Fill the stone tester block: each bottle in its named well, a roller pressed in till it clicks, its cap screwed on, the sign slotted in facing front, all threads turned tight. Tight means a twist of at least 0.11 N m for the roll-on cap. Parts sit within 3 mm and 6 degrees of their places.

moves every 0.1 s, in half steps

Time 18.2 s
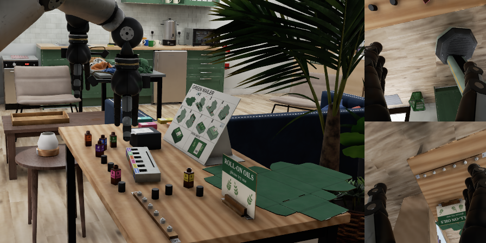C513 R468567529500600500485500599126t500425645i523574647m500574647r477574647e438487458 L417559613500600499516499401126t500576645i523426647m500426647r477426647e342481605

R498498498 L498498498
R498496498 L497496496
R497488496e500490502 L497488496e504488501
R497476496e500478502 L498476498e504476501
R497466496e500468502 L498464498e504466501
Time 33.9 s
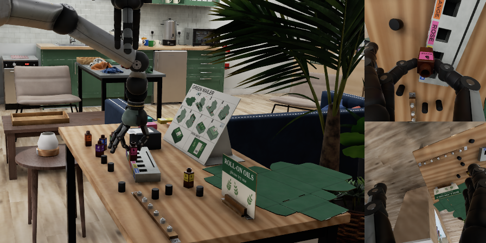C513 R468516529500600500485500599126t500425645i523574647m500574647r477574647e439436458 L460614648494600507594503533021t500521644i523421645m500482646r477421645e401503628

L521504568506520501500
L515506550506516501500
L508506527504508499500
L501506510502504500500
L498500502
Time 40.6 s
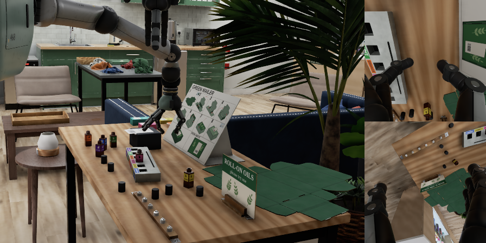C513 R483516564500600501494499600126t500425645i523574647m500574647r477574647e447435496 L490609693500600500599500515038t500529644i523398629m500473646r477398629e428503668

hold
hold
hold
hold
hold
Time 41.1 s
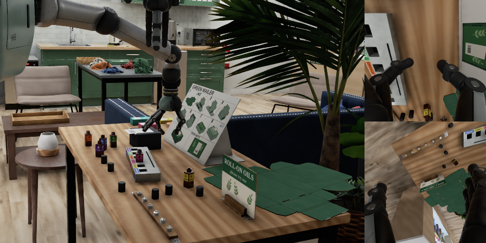C513 R483516566500600500494500600126t500425645i523574647m500574647r477574647e448436497 L490610694500600500599500515038t500529644i523398629m500473646r477398629e428504668

R492498473e498492484 L501498478500496500500t500504500m500496500
R487500447e494482456 L508502458500492500500t500508500m500492500
R478500416e495482422 L515502433500486500500m500493500
R473498391e496486400 L518502413500482500500
R471496377e491492390 L521504402500480502500
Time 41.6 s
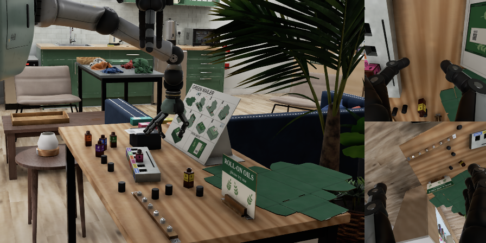C513 R480516549500600500494500600126t500425645i523574647m500574647r477574647e446432479 L493611681500600500597500525051t500535644i523398629m500466646r477398629e429504667

R471498375e483496389 L523504400500480502500
R469500377e475502392 L523506400498478500500
R469498379e468506395 L523506404498478500500
R469498379e462510396 L523506404500480500500
R469498377e456514399 L523504402500480500500
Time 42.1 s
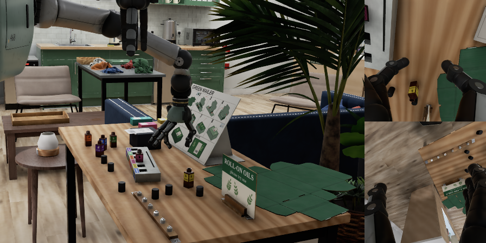C513 R472516515501600501494499600126t500425645i523574647m500574647r477574647e438432446 L500613654499600500590501544053t500536644i523398629m500466646r477398629e436507661

R471498375e449520404 L523504402498480500500
R471498377e445526409 L523504402498480500500
R471498379e442530415 L523506402500480500500
R471498379e441536419 L523506404498480500500
R475498390e442534433 L519506415498482500500
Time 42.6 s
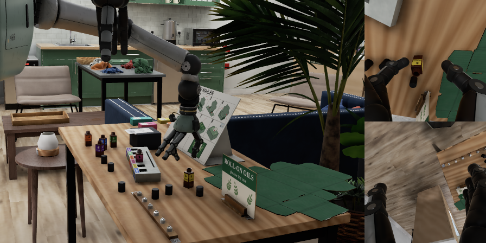C513 R465516485500600501494499600126t500425645i523574647m500574647r477574647e421441419 L507615630498600499581502559053t500536644i523398629m500466646r477398629e446511650

R477498408e442516457 L517502429500484500500
R483498438e455500480 L512502452500490500500
R489496465e473496494 L504502473498494500500
R494496487e492494501 L501500492
Re501494504
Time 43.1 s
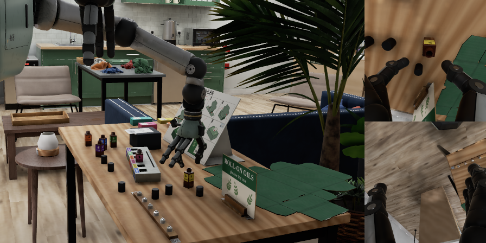C513 R461516466500600501494499600126t500425645i523574647m500574647r477574647e410444412 L510616615498600498574503567053t500536644i523398629m500466646r477398629e450513643

L498498500500500500500
hold
hold
hold
L498498502
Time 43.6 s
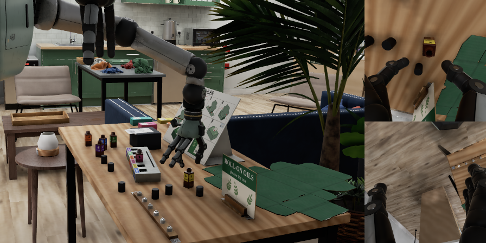C513 R461516466500600500494500600126t500425645i523574647m500574647r477574647e410443412 L510616615498600498574503567053t500536644i523398629m500466646r477398629e450513643

R496498501
hold
hold
L495508511t500499500m500501500
L495522519500498500500t500496500m500505500
L494538515
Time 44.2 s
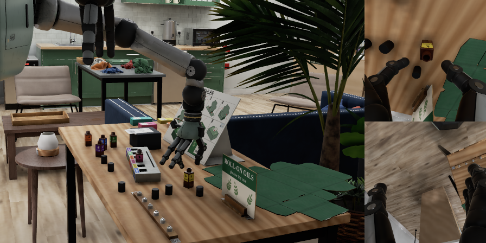C513 R461516466500600500494500600126t500425645i523574647m500574647r477574647e410443412 L510619618497600498573503568051t500535644i523398629m500467646r477398629e450514643

L497546505t500496500m500505500
R498498500 L496538501t500496500m500505500
L498520500t500496500m500505500
L496508501t500496500m500505500
L498502500t500496500m500505500
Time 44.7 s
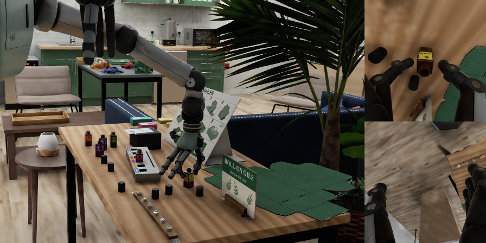C513 R461516466500600500494500600126t500425645i523574647m500574647r477574647e410443412 L510627618497600498573503568038t500530644i523398629m500474646r477398629e450519640

L498500500t500496500m500505500
Lt500496500m500504500
Lt500496500m500504500
Lt500496500m500504500
Lt500496500m500504500
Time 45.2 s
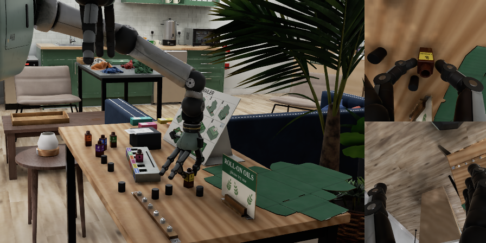C513 R461516466500600500494500600126t500425645i523574647m500574647r477574647e410443412 L510627618497600498573503568027t500525644i523398629m500480646r477398629e450519640

Lt500496500m500505500
Lm500499500
Li500501501m500507498r500501501
Lt500493498i500505504m500514495r500505504
Lt500489496i500506505m500521491r500506505
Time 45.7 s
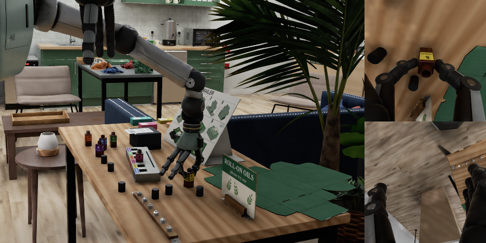C513 R461516466500600500494500600126t500425645i523574647m500574647r477574647e410443412 L510627618498600498573503568022t500522645i523399630m500483646r477399630e450519640

L498496500i500506505m500518492r500506505
L498486500t500487496i500506505m500519493r500506505
L494474503i500507505r500507505
L476462513502506500500i500507505r500507505
L453456527504514501500i500507504m500519492r500507504
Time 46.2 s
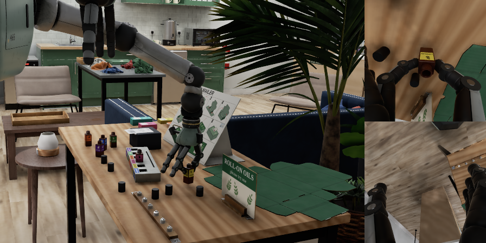C513 R461516466500600500494500600126t500425645i523574647m500574647r477574647e410443412 L508623619498600499574503567021t500522644i523409638m500484647r477409638e448516644

L433458539504522501500i500507504r500507504
L416466550505528503500i500507504r500507504
L408478553505530503500i500507504r500507504
L410484553506530503500
L410490553506530503500e441480552
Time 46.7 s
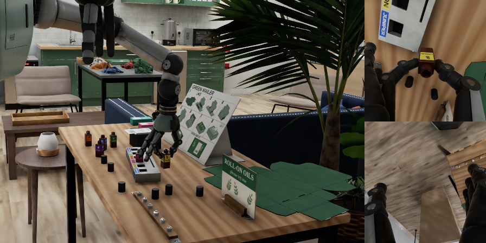C513 R461516466500600500494500600126t500425645i523574647m500574647r477574647e410443412 L486615633496600505589501546020t500522645i523419644m500484647r477419644e433509663

L410494553506530503500e438480549
L420500547506526501500e445490538
L431506540506520501500e453494529
L453510527504514501500
L478508513502508502500
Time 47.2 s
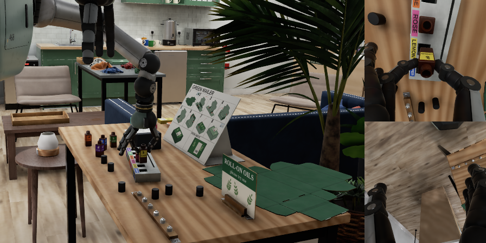C513 R461516466500600500494500600126t500425645i523574647m500574647r477574647e410443412 L467616644497599511597500525020t500522644i523420644m500484647r477420644e418505673

L488506504
L496502501500500500500
hold
hold
hold
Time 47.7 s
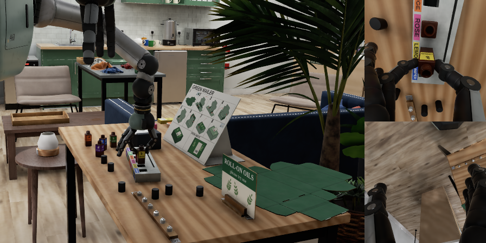C513 R461516466500600500494500600126t500425645i523574647m500574647r477574647e410443412 L466617645496599511597501524020t500522644i523420644m500484647r477420644e418506673

L500502498500502500500
L499506496
L499508496500502500500
L499506496
L499506494
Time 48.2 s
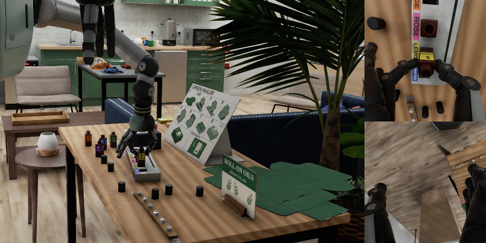C513 R461516466500600500494500600126t500425645i523574647m500574647r477574647e410443412 L466619645496599511597501523020t500522644i523420644m500484647r477420644e419507673

L499506494
L498508500496500499500
L497508505492500497500
L495508507490500497500
L495506507490500497500
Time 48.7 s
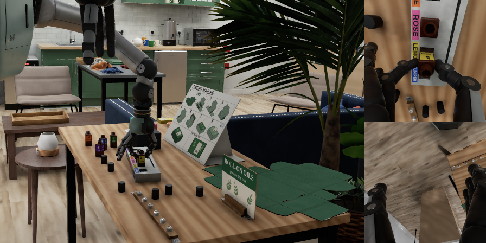C513 R461516466500600500494500600126t500425645i523574647m500574647r477574647e410443412 L466621644498600507597501522020t500522644i523420644m500484647r477420644e416507674

L497506506492500497500
L499508504494500497500
L499510504
L498510500
L496508501
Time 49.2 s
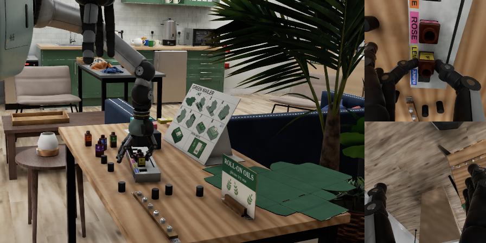C513 R461516466500600500494500600126t500425645i523574647m500574647r477574647e410443412 L466624646499600501597500522020t500522644i523420644m500484647r477420644e414508675

hold
L498498500
hold
hold
Lt500493498m500512496
L498500500500502500500t500499500m500502500
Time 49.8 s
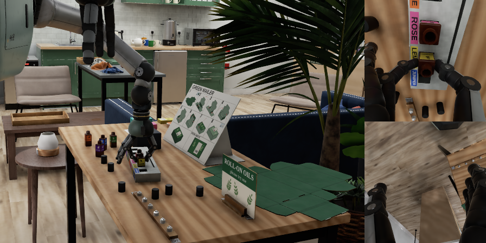C513 R461516466500600500494500600126t500425645i523574647m500574647r477574647e410443412 L466625646499600501597500522021t500522645i523420644m500483647r477420644e414508675

Lt500501500m500499500
hold
Lt500501500m500500499
L498498498t500501500m500499500
L498490498t500504500m500496500
L498478500t500509500i500490494m500490500r500490494
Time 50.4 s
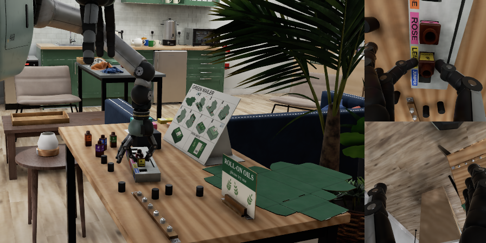C513 R461516466500600500494500600126t500425645i523574647m500574647r477574647e410443412 L466624646499600501598500522028t500526645i523420644m500480647r477420644e414508675

L495458505t500511500i500486492m500488500r500486492
L484442514500498500500t500512500i500486492m500487500r500486492
L460450546t500507500i500488492m500492500r500488492
L436468575t500503500i500494495r500494495
L422484591498500500500
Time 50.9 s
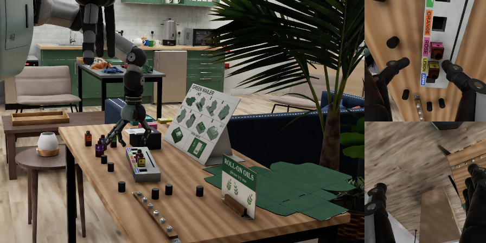C513 R461516466500600500494500600126t500425645i523574647m500574647r477574647e410443412 L455613658499600501597500523053t500536645i523402633m500466647r477402633e400502680

L420492594i500495495r500495495
L420496594500500502500
L422500591
L423502589
L421502589
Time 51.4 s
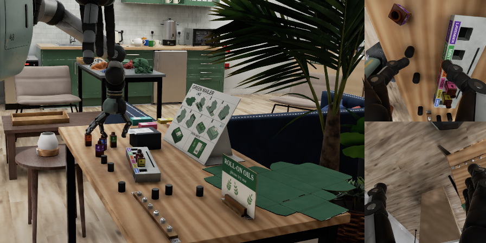C513 R461516466500600500494500600126t500425645i523574647m500574647r477574647e410443412 L434613684499600500597501523053t500536645i523398629m500466647r477398629e376498683

L420502594500500502500
Re502500500 L420504592e453494494
L420506592e459498495
L421506589500500500500
L420506592
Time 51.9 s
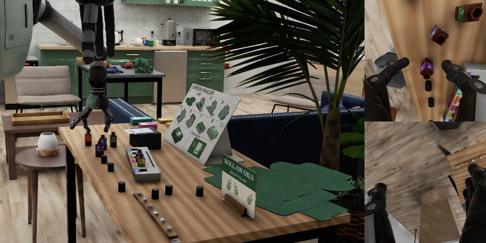C513 R461516466500600500494500600126t500425645i523574647m500574647r477574647e410443412 L412615709498600499597502523053t500536645i523398629m500466647r477398629e364496682

L423506587
L432504578500500502500
L440504567
L460502546
L477500525
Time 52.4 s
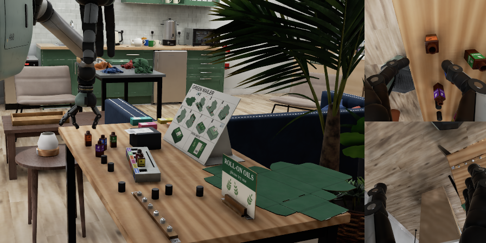C513 R461516466500600500494500600126t500425645i523574647m500574647r477574647e410443412 L398617727497600498597503523053t500536645i523398629m500466647r477398629e365495682

L487498510
L494498501
hold
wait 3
L499498496
hold
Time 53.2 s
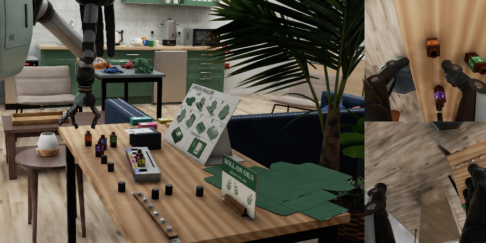C513 R461516466500600500494500600126t500425645i523574647m500574647r477574647e410443412 L397617728497600499597503523053t500536645i523398629m500466647r477398629e365495682

L499498496
hold
hold
L498498498
L503500504500492500500t500496500m500504500
L512504511502478500500t500495500m500505500
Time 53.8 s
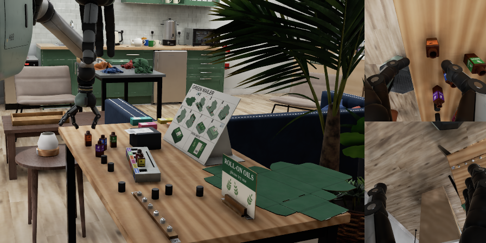C513 R461516466500600500494500600126t500425645i523574647m500574647r477574647e410443412 L397618729497600499596503527050t500535645i523398629m500467647r477398629e366496682

L516522512502474500500t500495500m500505500
L512546511500482500500t500495500m500505500
L505550505500490500500t500495500m500506500
L500532500t500495500m500506500
L498514498t500495500m500506500
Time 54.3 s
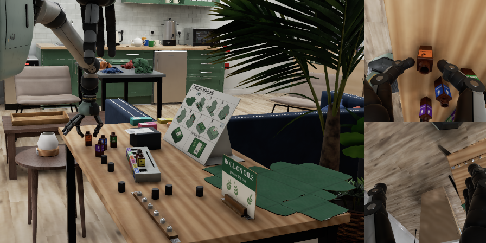C513 R462516467500600500494500600126t500425645i523574647m500574647r477574647e410443412 L400628731497600498592504539035t500528645i523398629m500476647r477398629e376501683

L496506499t500495500m500506500
Lt500495500m500506500
Lt500495500m500506500
L502498498t500495500m500506500
Lt500495500m500501500
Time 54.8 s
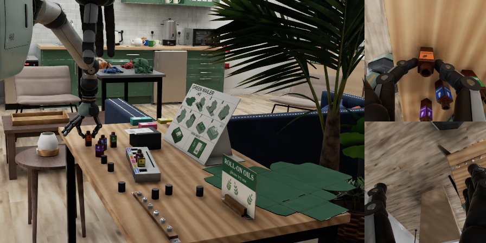C513 R461516466500600500494500600126t500425645i523574647m500574647r477574647e410443412 L400629731497600499592503539023t500523645i523398629m500482647r477398629e377501683

Lt500496498i500500501m500508497r500500501
Lt500492497i500503502m500516494r500503503
Lt500488495i500506505m500522490r500506505
Li500506505m500520491r500506505
Lt500487496i500506505m500520492r500506505
